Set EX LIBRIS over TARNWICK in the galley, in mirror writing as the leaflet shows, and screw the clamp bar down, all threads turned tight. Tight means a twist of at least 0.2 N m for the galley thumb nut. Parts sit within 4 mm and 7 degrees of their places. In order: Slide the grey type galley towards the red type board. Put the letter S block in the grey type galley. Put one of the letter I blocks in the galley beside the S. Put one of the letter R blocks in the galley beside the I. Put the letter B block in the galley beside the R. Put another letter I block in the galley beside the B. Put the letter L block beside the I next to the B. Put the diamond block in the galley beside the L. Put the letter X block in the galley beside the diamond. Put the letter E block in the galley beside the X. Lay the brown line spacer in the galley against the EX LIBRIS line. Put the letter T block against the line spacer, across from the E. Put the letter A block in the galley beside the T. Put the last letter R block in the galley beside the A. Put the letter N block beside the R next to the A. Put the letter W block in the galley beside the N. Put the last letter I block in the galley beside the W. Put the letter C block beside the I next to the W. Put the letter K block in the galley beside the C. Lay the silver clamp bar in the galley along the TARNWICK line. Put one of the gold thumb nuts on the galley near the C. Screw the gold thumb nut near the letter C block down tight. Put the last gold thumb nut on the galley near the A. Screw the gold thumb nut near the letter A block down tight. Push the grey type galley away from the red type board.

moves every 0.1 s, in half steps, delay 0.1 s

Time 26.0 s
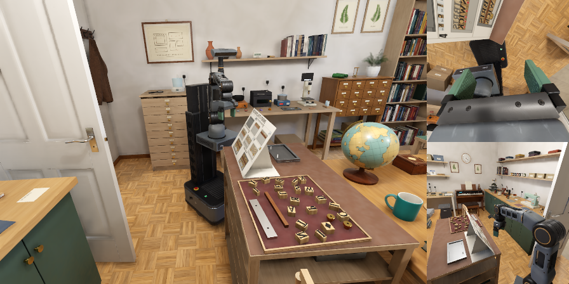C522 R522592572500600501422501438094e507537655

hold
R500496500
R500488500e500488500
R500478500e500474500
R500468500e500464500
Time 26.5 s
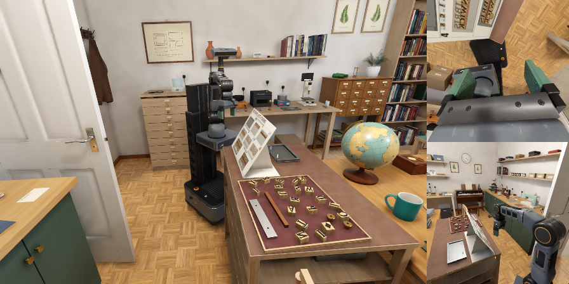C522 R522590572500600501422501438094e507536655

R500458500e500460500
R500448500e500458500
R500450500e500458500
R500454500e500458500
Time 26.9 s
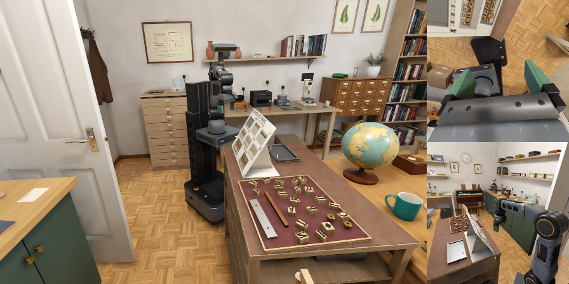C522 R522578572500600501422501438094e507525656

R500458500e500458500
R500458500e500458500
R500458500e500458500
R500458500e500458500
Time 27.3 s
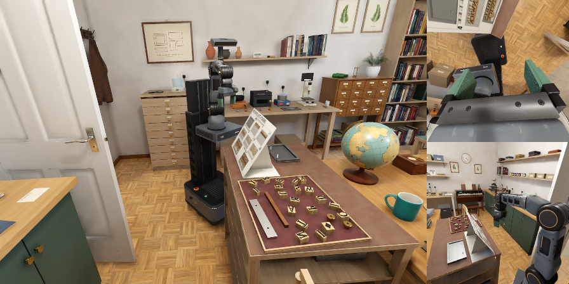C522 R522569572500600501422501438094e507515656

R500460500e500458500
R500460500e500458500
R500460500e500460500
R500462500e500460500
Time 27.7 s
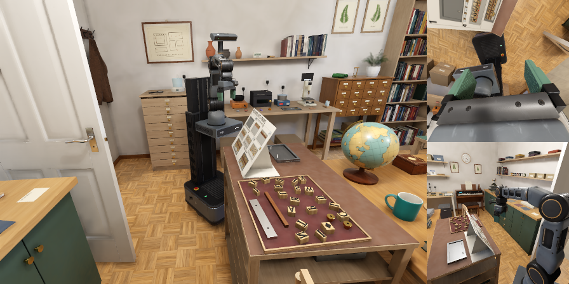C522 R522561572500600501422501438094e507508656

R500462500e500460500
R500460500e500460500
R500460500e500460500
R500462500e500460500
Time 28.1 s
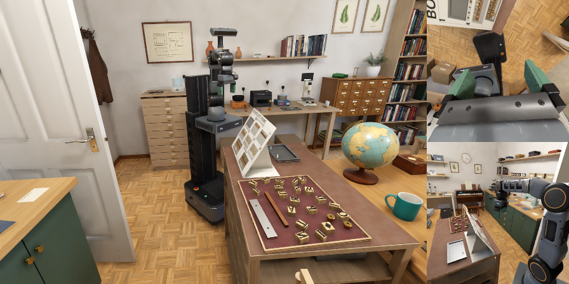C522 R522552572500600501422501438094e507499656

R500468500e501460498
R500478500e501466498
R501490498e501482498
hold
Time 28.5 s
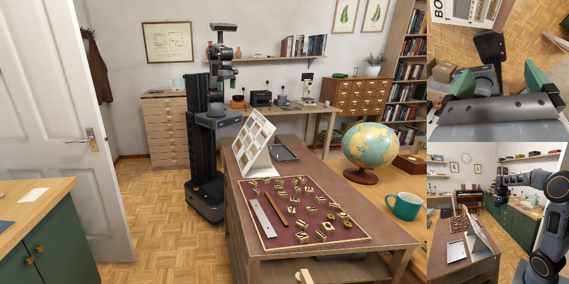C522 R522546572500600501422501438094e507490655

R500498500
hold
hold
hold
B500500498
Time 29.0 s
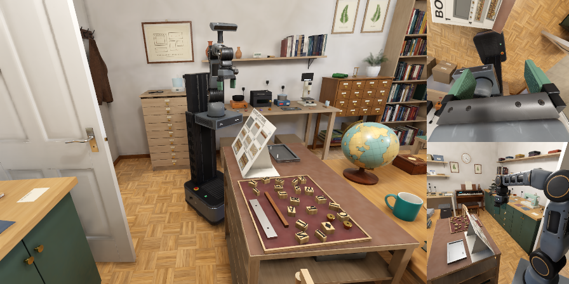C522 R522546572500600501422501438094e507490655

B500500492
B500500485
B500500477
B500500470
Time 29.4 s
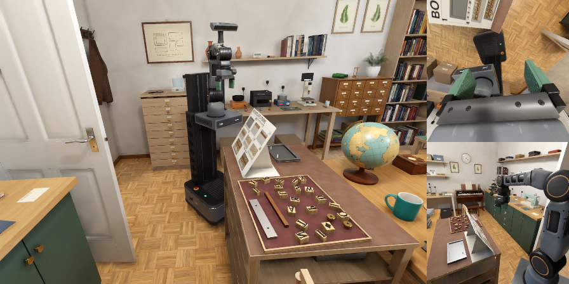C522 R518546571500600501419501441094e507490655

B500500464
R498500499 B500500459
B500500453
B500500447
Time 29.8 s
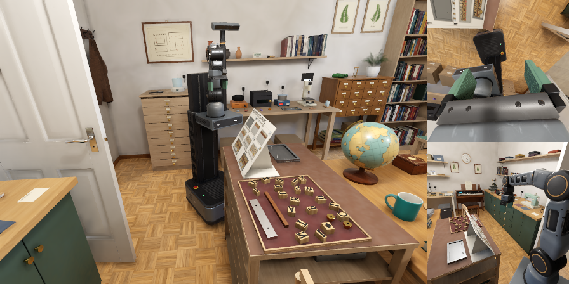C522 R504546569500600501413501452094e504490654

B500500441
B500500437
B500500433
B500500429
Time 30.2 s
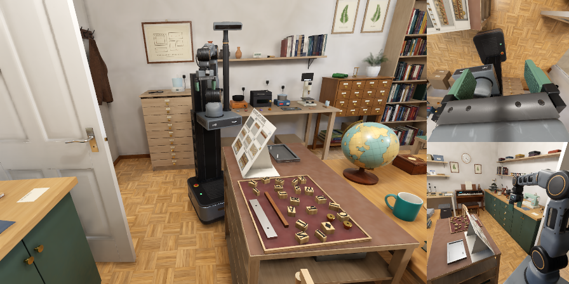C522 R487546570500600501406501467094e501490653

B500500425
R498500500 B500500422
B500500420
B500500419
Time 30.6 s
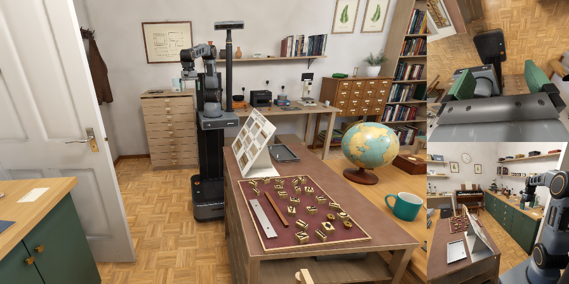C522 R459546576501600500400501493094e495490653

B500500418
B500500417
B500500417
B500500418
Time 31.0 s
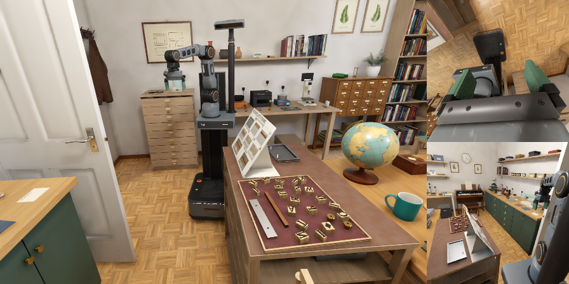C522 R435546589501600500402501518094e489490654

B500500420
B500500422
B500500424
B500500427
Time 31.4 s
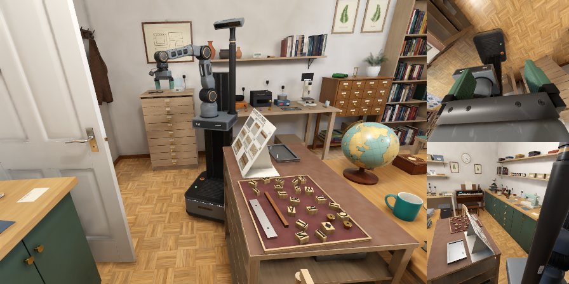C522 R419546604501600500408501538094e485490656

B500500431
B500500436
B500500441
B500500445
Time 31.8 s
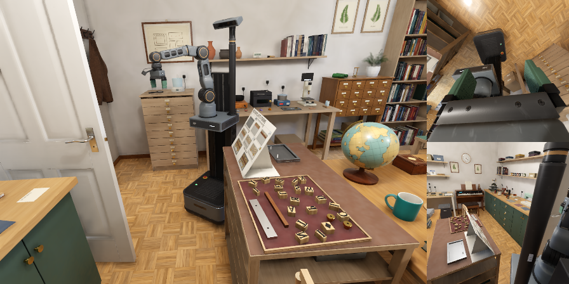C522 R404546624501600500419501559094e481490659

B500500451
R501500498 B500500457
B500500464
B500500470
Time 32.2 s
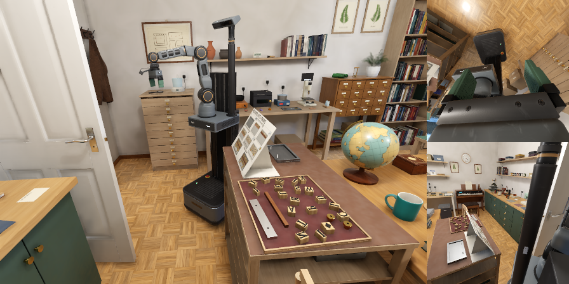C522 R398546636501600500428501569094e479490662

B500500477
B500500483
R501498498 B500500490
hold
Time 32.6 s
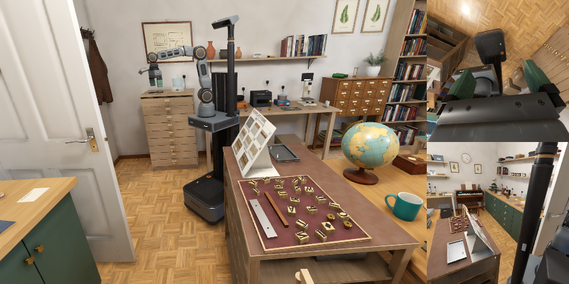C522 R396546642501600500432501573094e478490663

hold
B500500500
B505500501
B516500505
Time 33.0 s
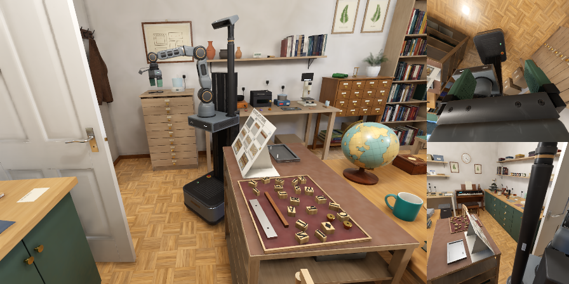C522 R396545642501600500432501573094e478490662

B530500509
B543501513
B552501516
B557501516
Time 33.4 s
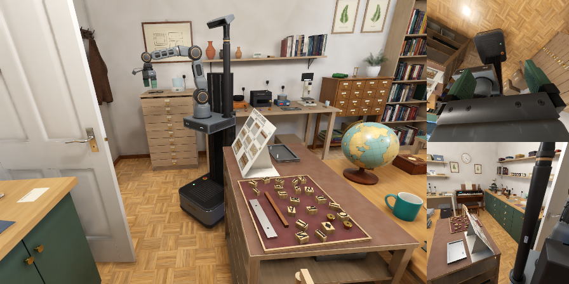C522 R387545628501600500429501571094e470490654

B558501516
B555501516
B549501514
B539500510
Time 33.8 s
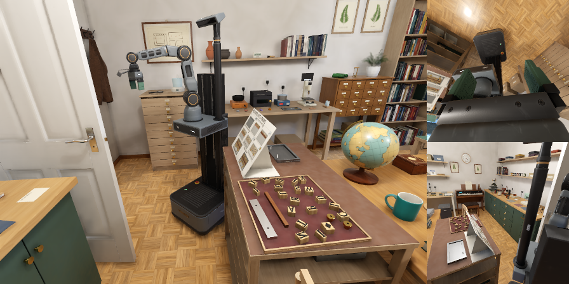C522 R369546603501600500426501567094e449490631

B526500507
B512500504
B507500508
B511500519
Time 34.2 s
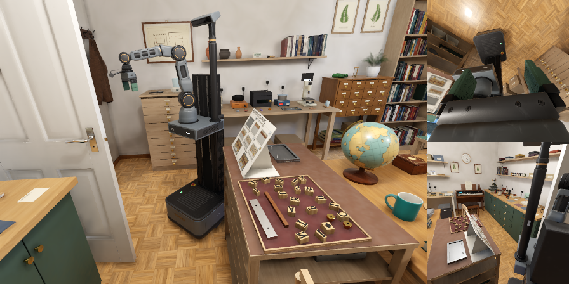C522 R365545596501600500424501566094e444490625

B519501535
R498502493 B527501550
B533502559
B537502565
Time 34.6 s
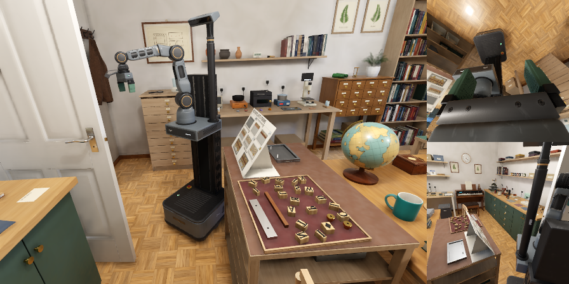C522 R366545573501600500416501554094e440490614

B539503567
B538503566
B534502560
B529502548
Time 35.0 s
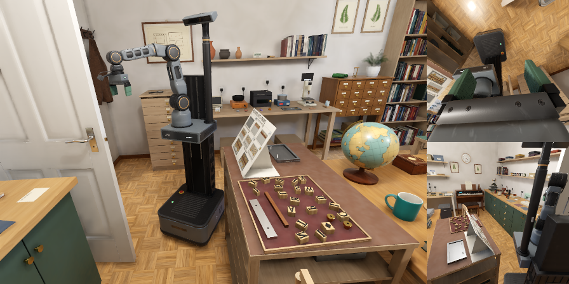C522 R370546544501600500407501538094e436490600

B523501537
B514501523
B506500509
R499498507 B505500503
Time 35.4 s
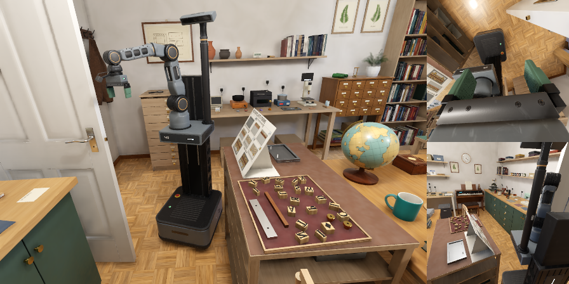C522 R375546529501600500404501529094e435490589

B510500504
B518500507
B525501510
B532501512
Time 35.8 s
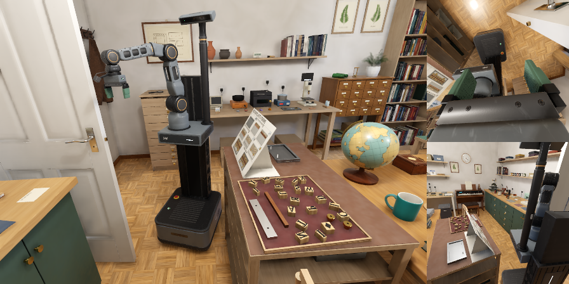C522 R375545523501600500404501527094e434490585

B539501513
B545501514
B549501517
B555501519
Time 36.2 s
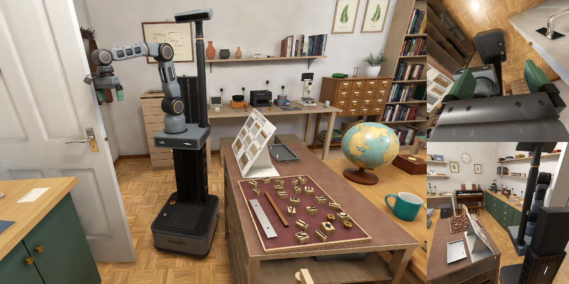C522 R374545499501600500402501522094e430490562

B559501522
B563502524
R501500497 B566502525
R502500499 B568502523
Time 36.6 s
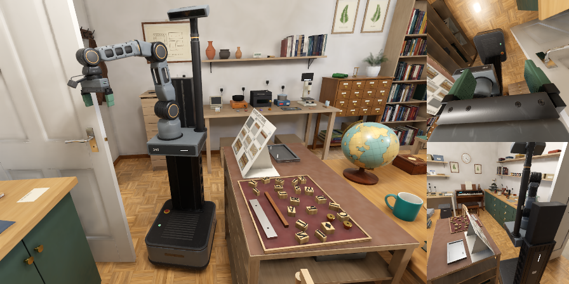C522 R375545467501600500401501514094e426490534

B569502524
B570502525
B570502525
B569502525
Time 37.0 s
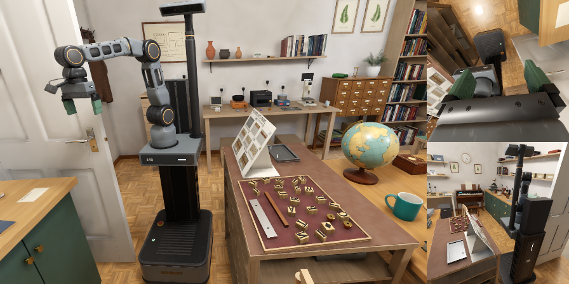C522 R378545436501600500400501507094e424490511

B567502525
B565501523
B562501522
B558501522
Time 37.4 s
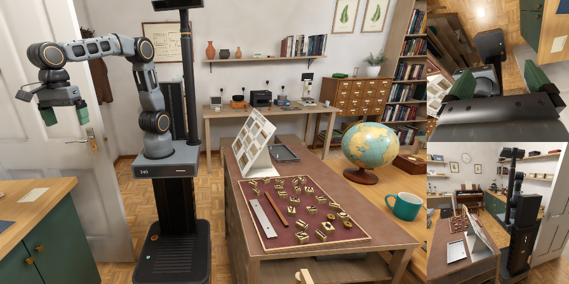C522 R384546402501600500400501500094e425490480

B554501520
B549501517
B543501516
B537501514
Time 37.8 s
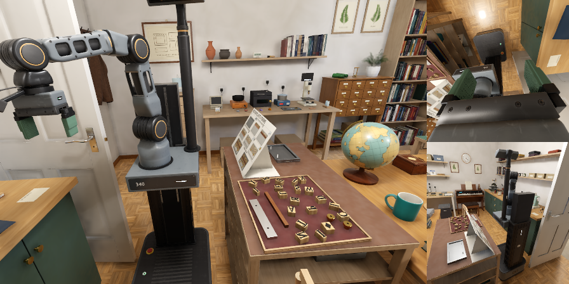C522 R391546376501600501400501493094e426490455

B530500510
B523500507
B517500506
B510500505
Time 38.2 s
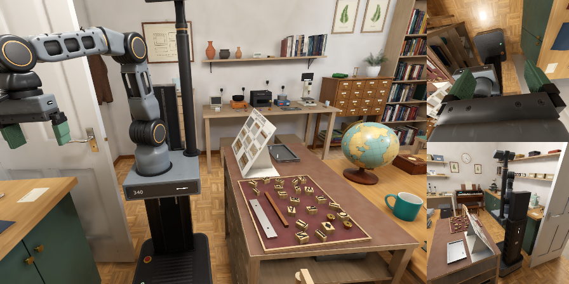C522 R395546362501600501400501490094e428490440

hold
hold
hold
hold
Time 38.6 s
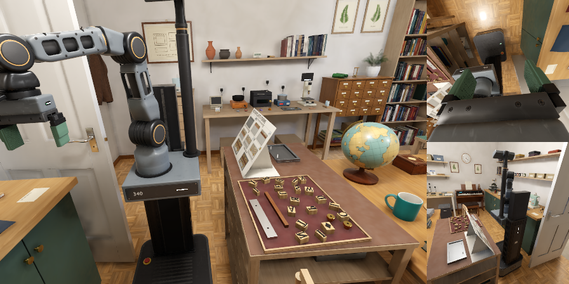C522 R396545361501600500400501490094e429490439

hold
hold
hold
B499500506
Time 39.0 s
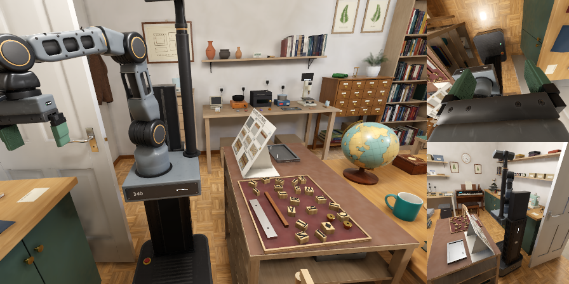C522 R396545361501600500401501490094e429490439

B497500516
B495500527
B493500535
R502500500 B492500543
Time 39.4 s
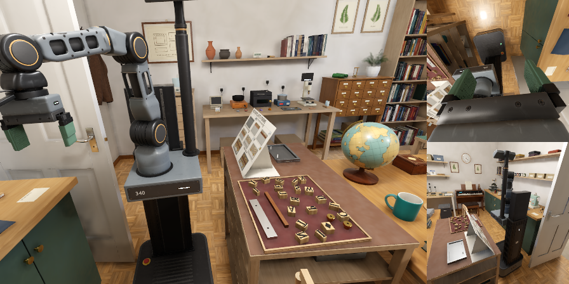C522 R403545361501600501401501483094e430490441

B490500551
B489499558
B487499565
B486499570
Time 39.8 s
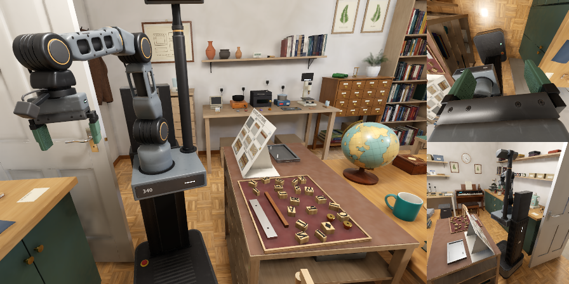C522 R420546362500600501406501466094e433490446

R500500500 B486499574
B485499577
B484499580
B484499582
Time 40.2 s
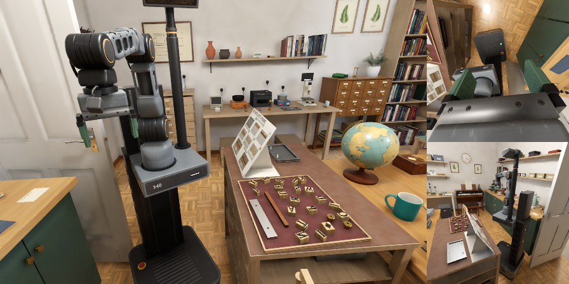C522 R442546369500600501416501445094e435490453

B485499582
B485499580
B485499578
B485499574
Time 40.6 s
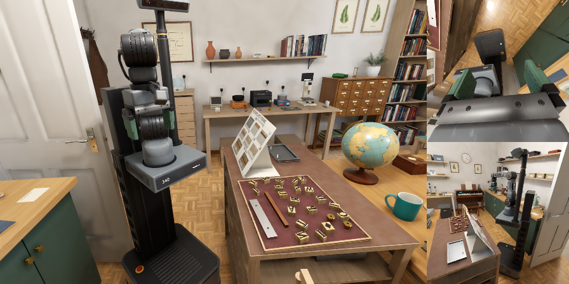C522 R460546379500600501430501429094e435490459

B486499570
B487499564
B489499558
B490499550
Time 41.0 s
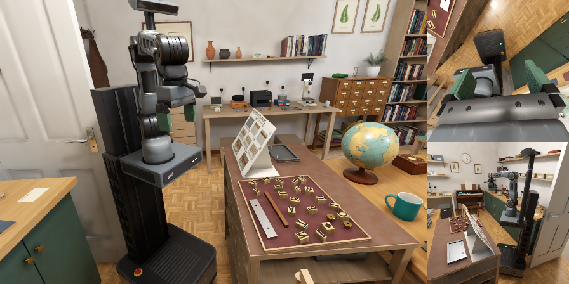C522 R476545395500600501448501415094e434490468

B491499542
B493499534
B495499525
R500500497 B497499515
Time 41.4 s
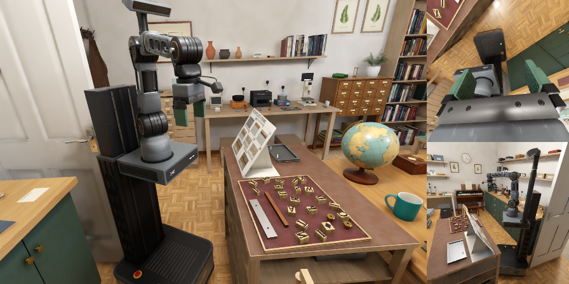C522 R482545403500600501457501410094e433490471

B499499506
R499500498
hold
hold
